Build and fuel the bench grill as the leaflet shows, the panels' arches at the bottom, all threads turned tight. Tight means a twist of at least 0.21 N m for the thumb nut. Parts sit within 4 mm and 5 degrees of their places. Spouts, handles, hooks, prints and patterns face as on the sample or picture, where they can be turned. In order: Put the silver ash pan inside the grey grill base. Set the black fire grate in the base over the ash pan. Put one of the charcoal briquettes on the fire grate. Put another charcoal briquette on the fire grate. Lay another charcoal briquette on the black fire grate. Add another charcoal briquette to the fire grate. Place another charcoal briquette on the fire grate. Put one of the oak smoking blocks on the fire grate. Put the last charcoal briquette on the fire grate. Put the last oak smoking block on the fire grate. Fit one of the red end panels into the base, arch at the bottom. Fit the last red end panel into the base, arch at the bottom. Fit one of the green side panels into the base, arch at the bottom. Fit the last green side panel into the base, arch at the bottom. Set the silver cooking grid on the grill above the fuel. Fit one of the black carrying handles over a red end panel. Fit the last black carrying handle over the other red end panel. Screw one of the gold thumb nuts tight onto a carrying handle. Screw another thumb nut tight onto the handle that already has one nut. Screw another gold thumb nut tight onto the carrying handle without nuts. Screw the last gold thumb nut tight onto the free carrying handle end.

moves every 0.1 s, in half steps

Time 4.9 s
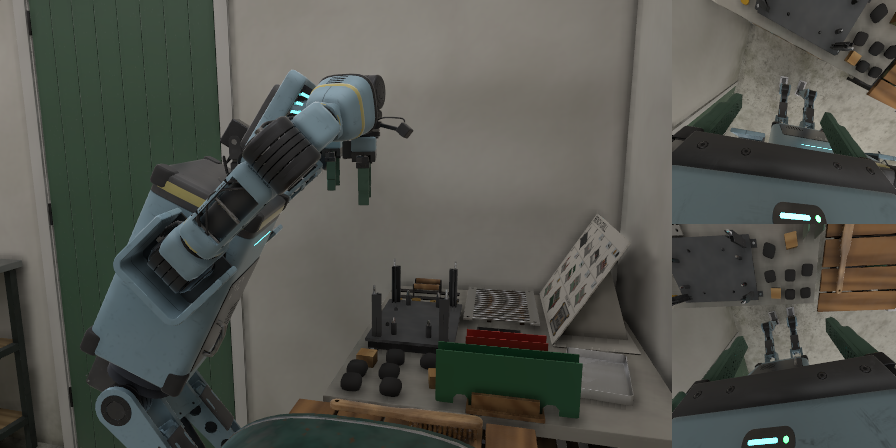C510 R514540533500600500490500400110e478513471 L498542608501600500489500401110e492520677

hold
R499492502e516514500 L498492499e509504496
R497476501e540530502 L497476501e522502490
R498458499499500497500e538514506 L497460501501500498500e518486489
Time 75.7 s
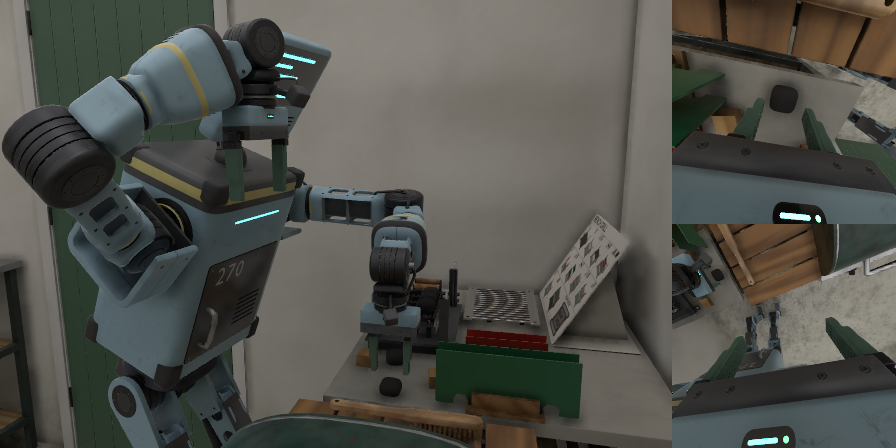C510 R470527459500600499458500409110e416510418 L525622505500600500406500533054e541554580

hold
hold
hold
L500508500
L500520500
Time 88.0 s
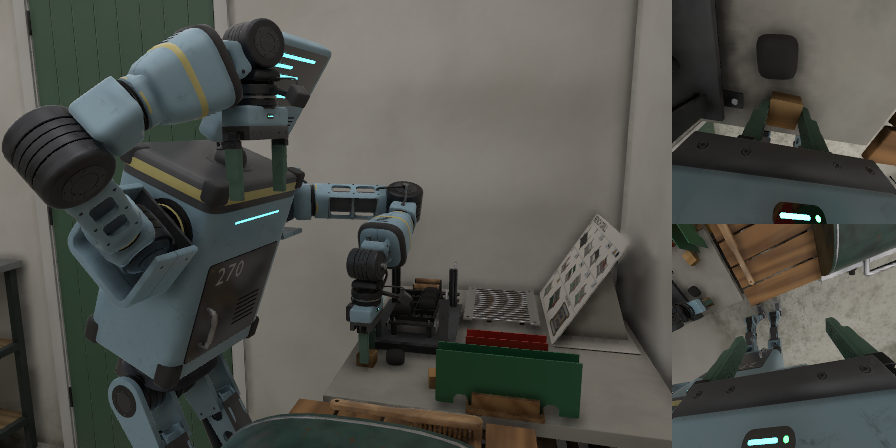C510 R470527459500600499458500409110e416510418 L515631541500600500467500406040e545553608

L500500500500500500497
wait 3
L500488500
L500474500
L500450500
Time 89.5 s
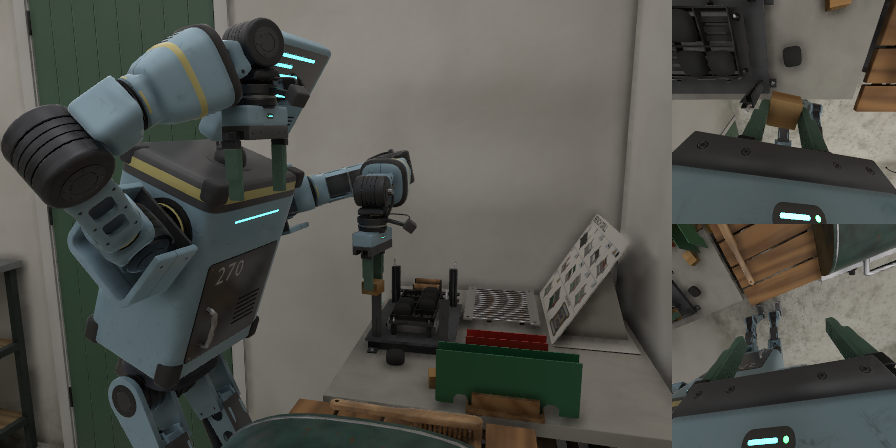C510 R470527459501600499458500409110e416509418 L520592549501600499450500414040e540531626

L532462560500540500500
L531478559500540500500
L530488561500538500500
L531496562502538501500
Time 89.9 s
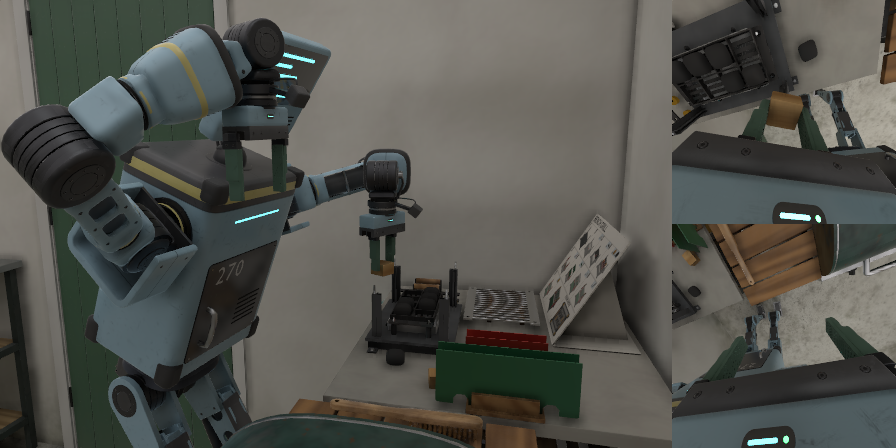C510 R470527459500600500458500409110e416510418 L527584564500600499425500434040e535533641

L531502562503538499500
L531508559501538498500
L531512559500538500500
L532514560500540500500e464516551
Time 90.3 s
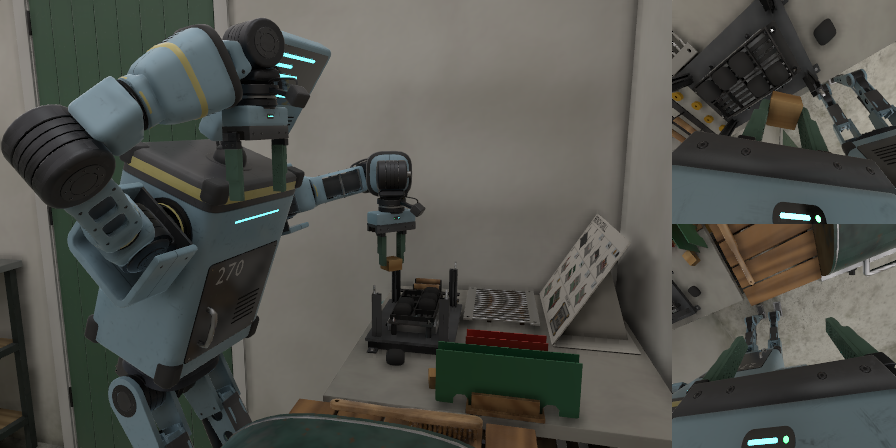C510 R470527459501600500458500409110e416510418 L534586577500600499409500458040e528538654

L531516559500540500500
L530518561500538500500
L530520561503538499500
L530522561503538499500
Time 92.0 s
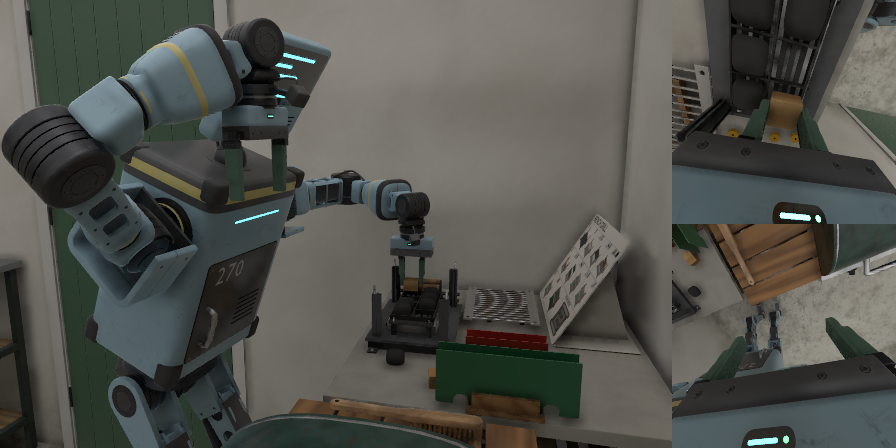C510 R470527459500600499458500409110e416510418 L551609610500600500405500530040e508550674

L499510497
L499520497502500501500
L500524500
L500522500
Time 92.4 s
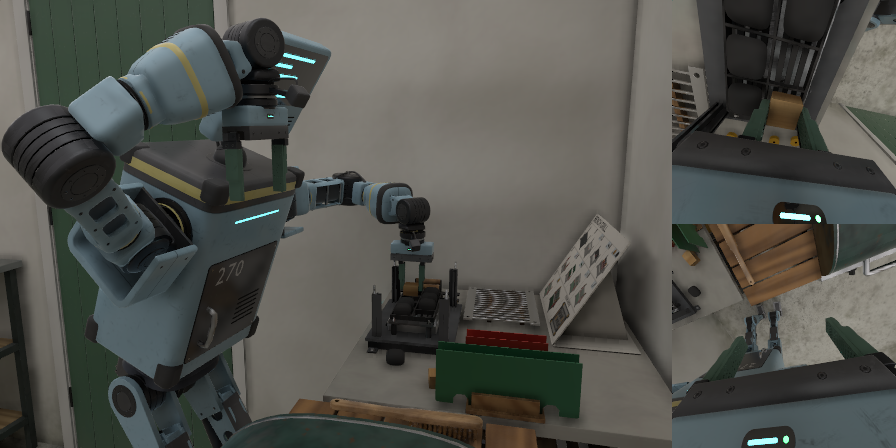C510 R470527459500600499458500409110e416510418 L551613610500600501405500530040e509550674

L500514500
L500506500
hold
hold
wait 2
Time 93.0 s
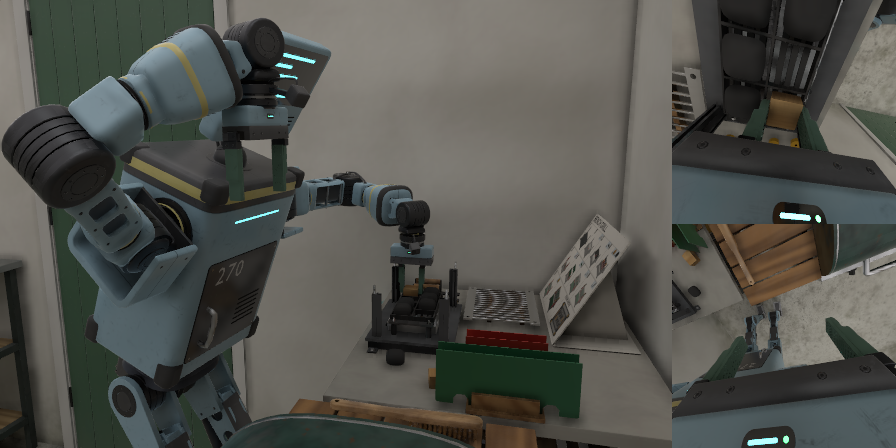C510 R470527459500600499458500409110e416510418 L551615610500600501405500530040e509550674

L501500498501500498500
hold
L500500500503500499503
hold
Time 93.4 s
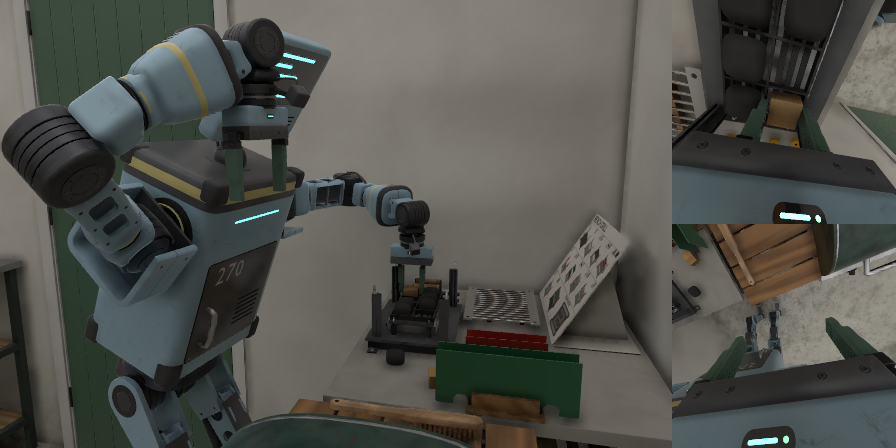C510 R470527459500600499458500409110e416510418 L551615610501600502405500530043e509550673

L500500500500500500500
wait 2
L500490500
L499478497
L498464492500504500500
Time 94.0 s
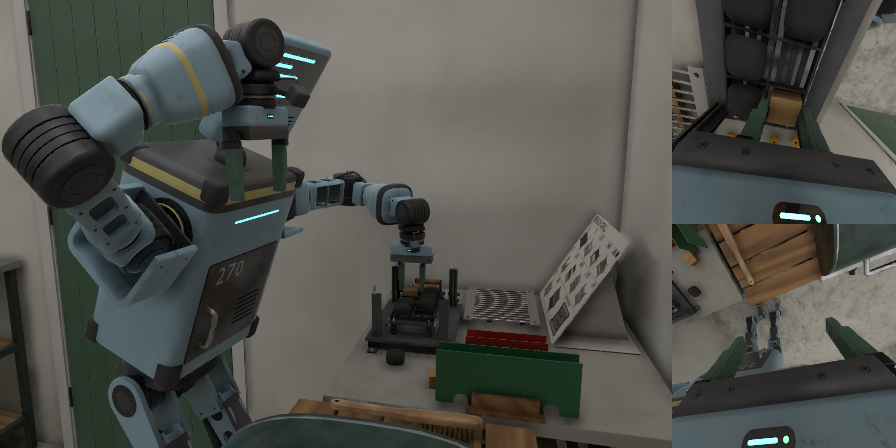C510 R470527459500600499458500409110e416510418 L551612610501600502405500530043e509550674

L495460485500510500506
L492464470500518500500
L487474454500526500500
L485482441499534502500e538486471
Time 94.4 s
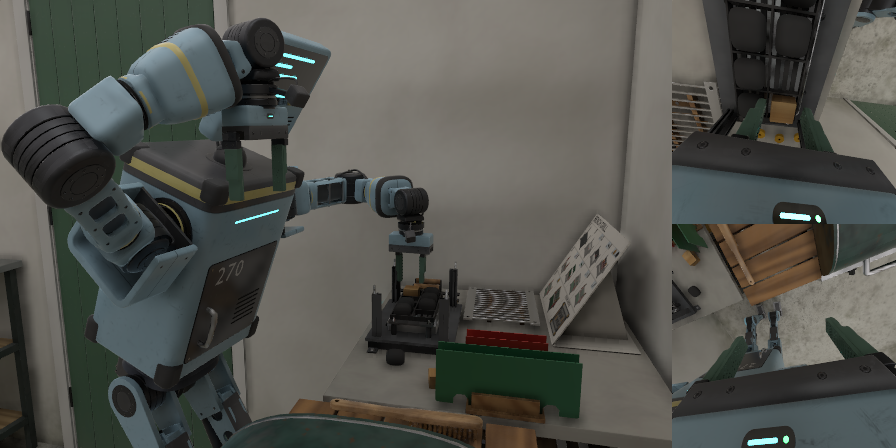C510 R470527459500600499458500409110e416510418 L549605604501600502409500542049e512549671

L484490435499538502500e541482466
L482494434500538500500
L480498435500538500500
L481500433500538500500
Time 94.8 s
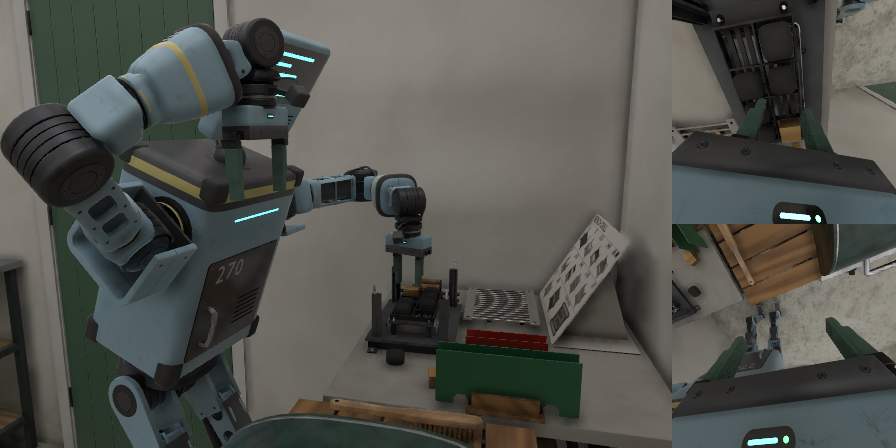C510 R470527459500600499458500409110e416509418 L545603590501600502424500565049e521546663

L482500434497538501500
L482502434497538501500e539492453
L482504434500536500500e540488447
L482504434500536500500
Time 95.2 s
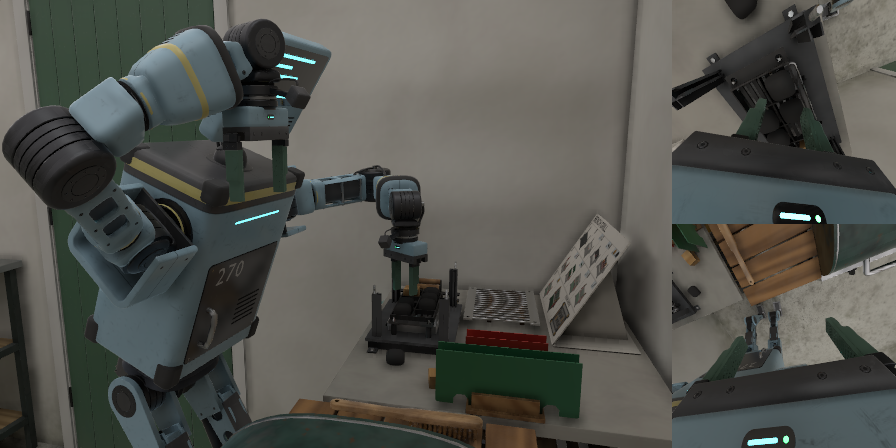C510 R470528459500600499458500409110e416510417 L542604577501600501443500582049e530545652

L482502434498538499500
L481510436499538502500
L482510434499538502500
L482514434500538500500
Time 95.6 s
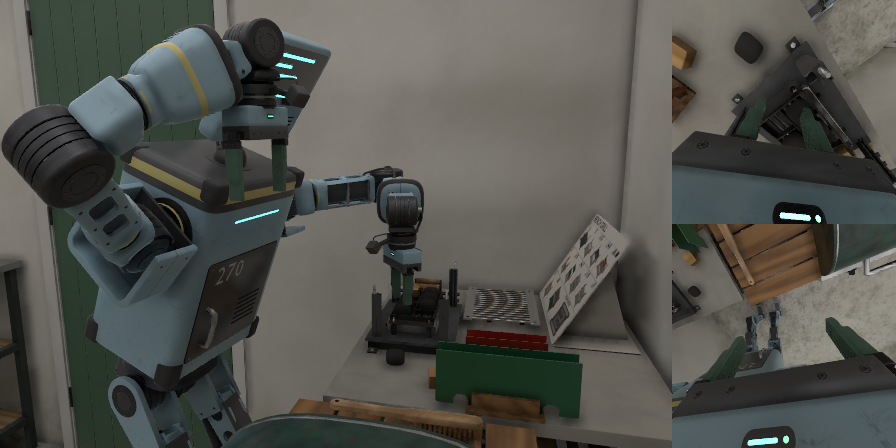C510 R470527459500600499458500409110e416510418 L537605562501600500471500596049e537544639

L481518436500538500500e525500432
L481524436500536500500e523502432
L483530437498536499500e519510435
L484544443497534501500
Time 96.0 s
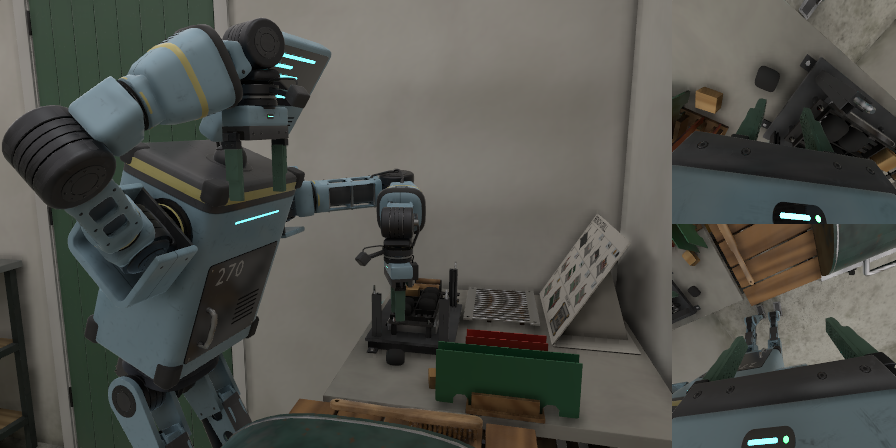C510 R470527459500600499458500409110e416510418 L534610549501600501495499600049e543545624

L487552451499528502500
L492552470500518500500
L497542485
L499526495500502500500
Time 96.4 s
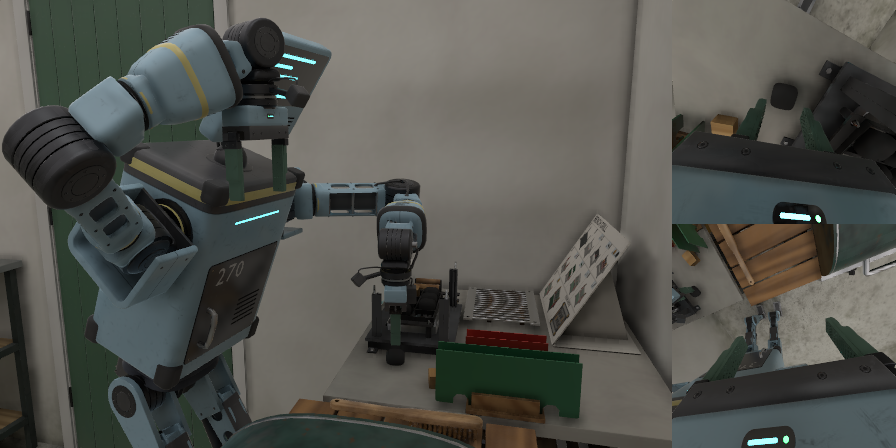C510 R470527459500600499458500409110e416510418 L531621540501600500513500599049e544551615

hold
hold
hold
L502510501498502499500
L501520503
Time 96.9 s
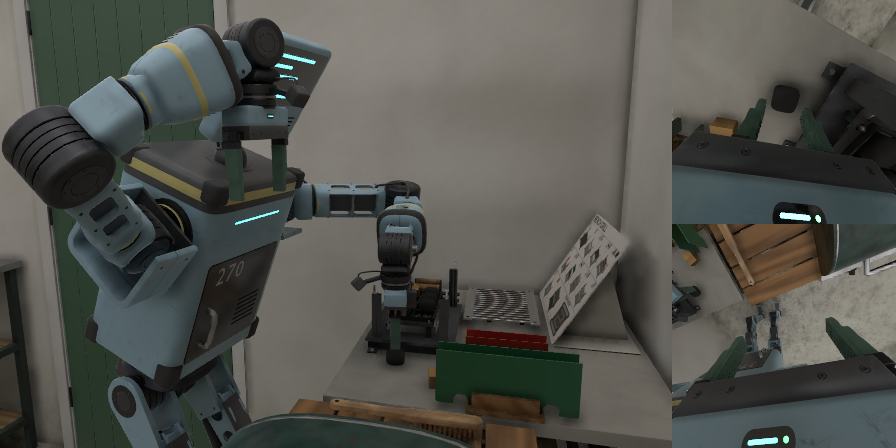C510 R470527459501600499458500409110e416510418 L532623540501600500514500599049e544552615

L499532502500502500500
L499538502
L500532500
L500520500
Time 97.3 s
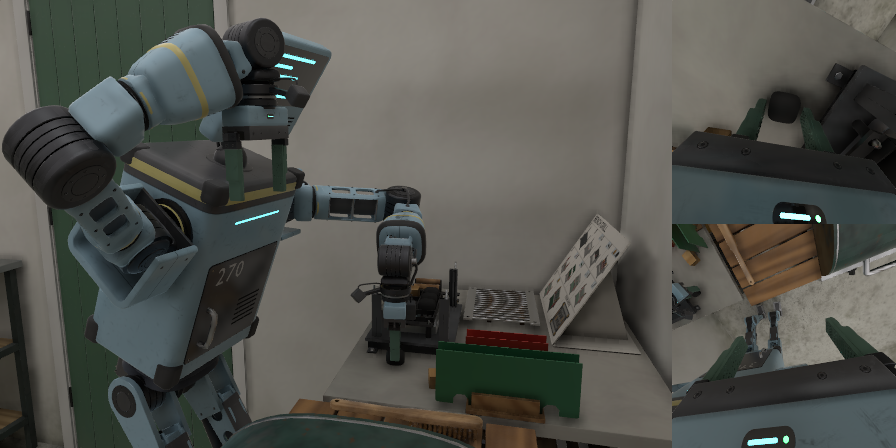C510 R470527459500600499458500409110e416510418 L531630540501600500515500599049e544556615

hold
hold
L500500500500500500497
hold
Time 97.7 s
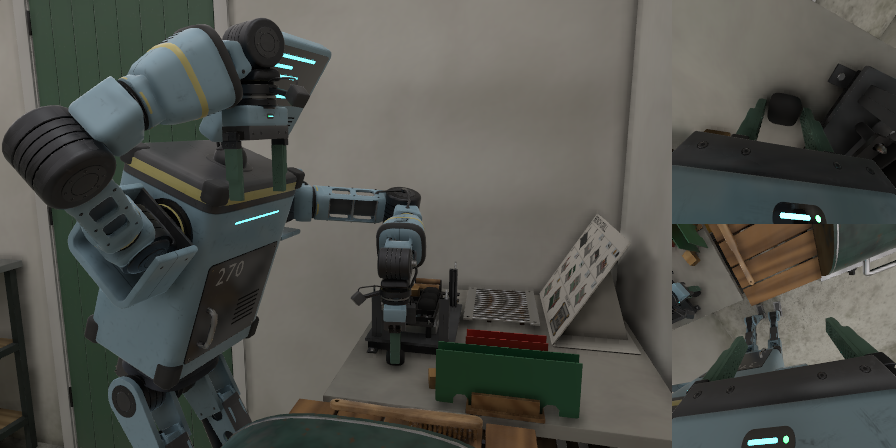C510 R470527459501600499458500409110e416510418 L531631540501600500515500599046e544557615

L500502500500500500497
hold
L500500500500500500497
hold
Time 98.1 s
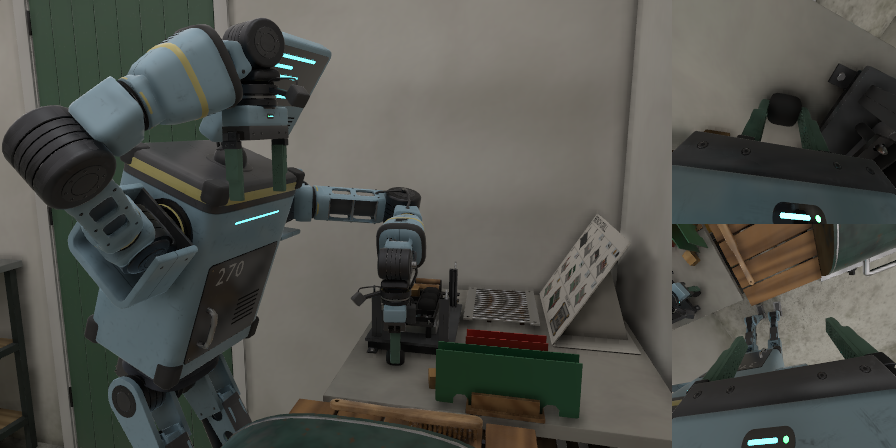C510 R470527459500600499458500409110e416510418 L531631540501600500515500599041e544557615

L500500500500500500497
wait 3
L500488500
L500474500e501480503
L500450500e501468505
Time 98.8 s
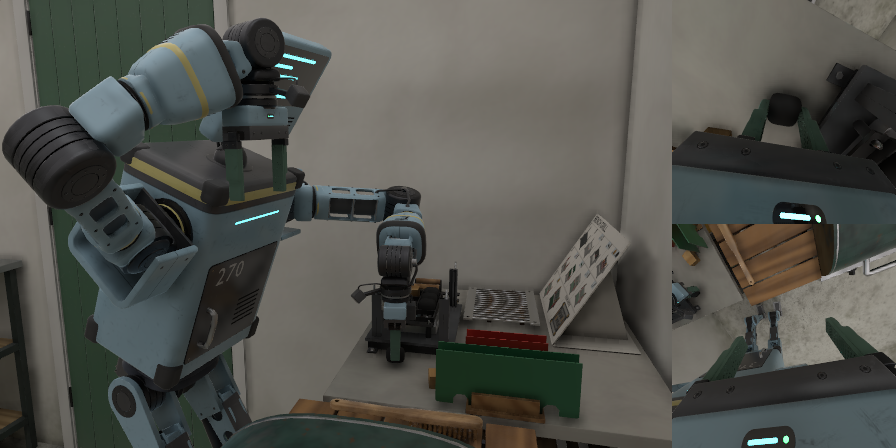C510 R470527459500600499458500409110e416510418 L531630540501600500515500599040e544555615

L500434500e500462507
L501430505500496500500e498464515
L504436514500490500500e497466521
L506450529499480502500
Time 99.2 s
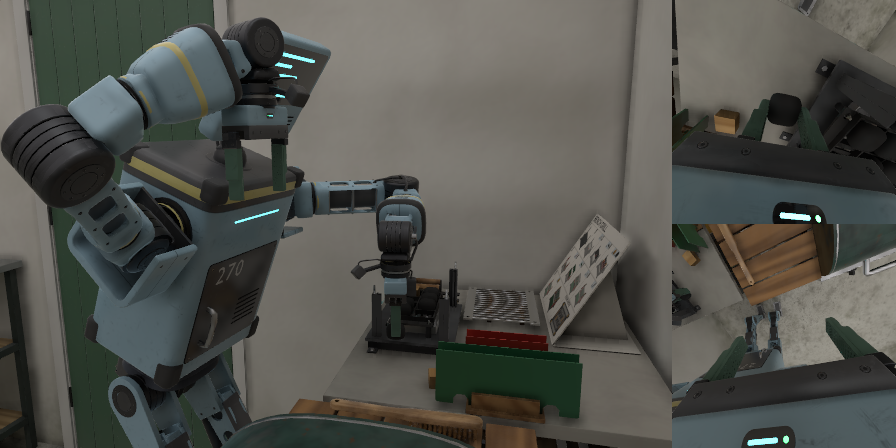C510 R470527459501600499458500409110e416510418 L532615542501600499512501599040e544548618

L511460541499472502500
L514466547500466500500
L514472552502462501500
L513476554502462501500
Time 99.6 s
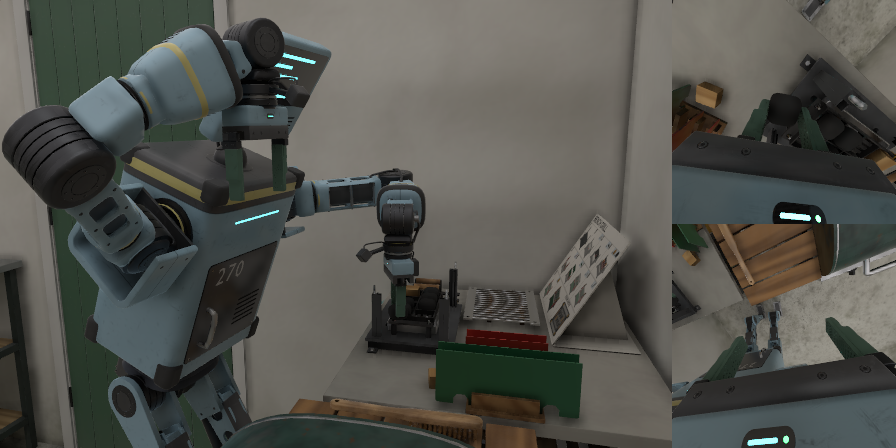C510 R470527459501600499458500409110e416510418 L534608550501600499491501600040e541545629

L515478555500462500500
L516480553500462500500
L516482553500462500500e476488551
L514484552500462500500
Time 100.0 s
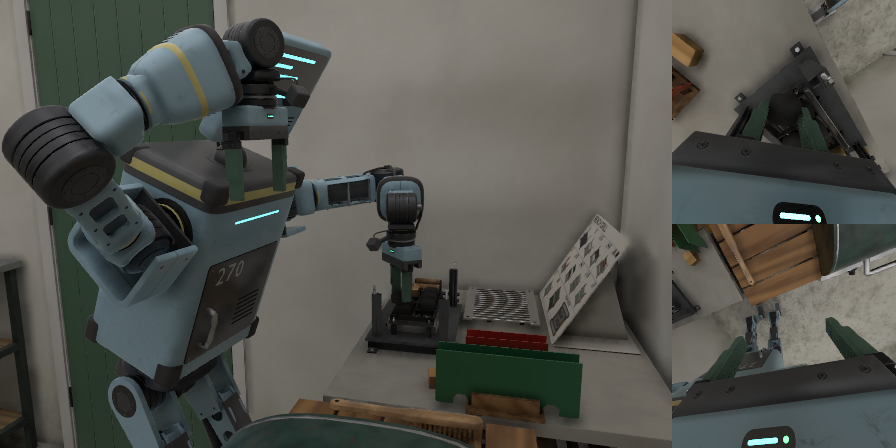C510 R470527459500600499458500409110e416510418 L538603563501600499460501592040e536543641

L514486552500462500500
L515488555502462501500
L516486553502462501500
L516488553500462500500
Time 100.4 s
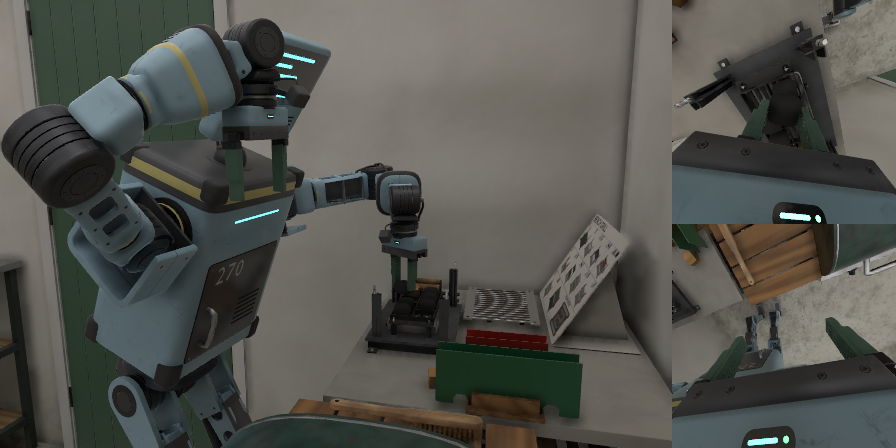C510 R470527459500600499458500409110e416510418 L541600575501600499436501577040e530543652

L513492554500462500500
L513496554500462500500
L516500553500462500500
L516506553503462499500
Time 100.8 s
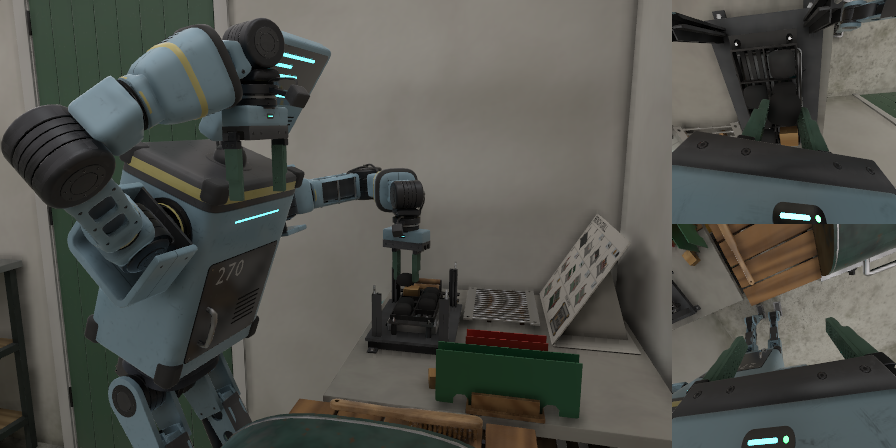C510 R470527459501600499458500409110e416510418 L544599586501600499417501555040e523545661

L514514552502462501500
L513526546500468500500
L512536539500474500500
L506542526500482500500
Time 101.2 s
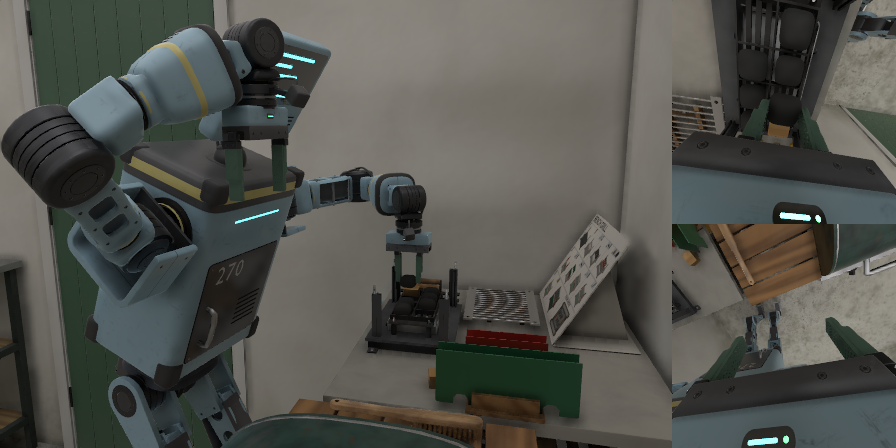C510 R470527459501600499458500409110e416510418 L547604596501600500406501534040e516547668

L505538512501490498500
L501526505
L500510500
hold
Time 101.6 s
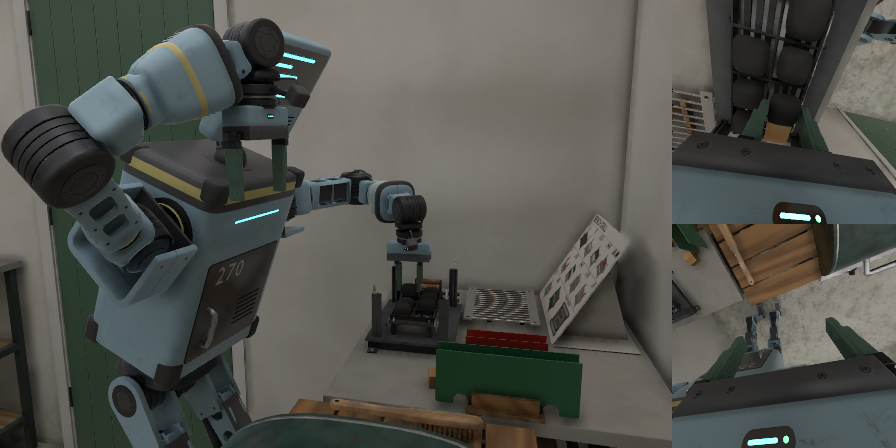C510 R470527459500600499458500409110e416510418 L547610598501600500404501529040e515549668

hold
hold
L501510498
L501520498
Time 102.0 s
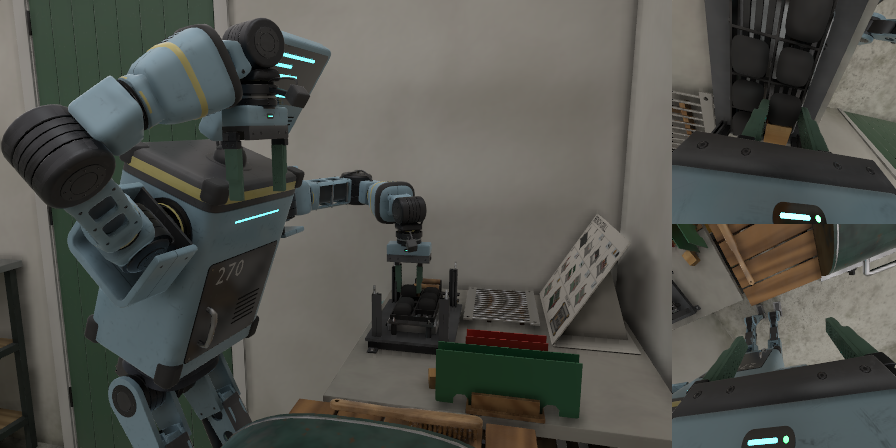C510 R470527459501600499458500409110e416510418 L547610598501600500404501529040e516549668

L500526500
L500522500
L500514500
L500506500
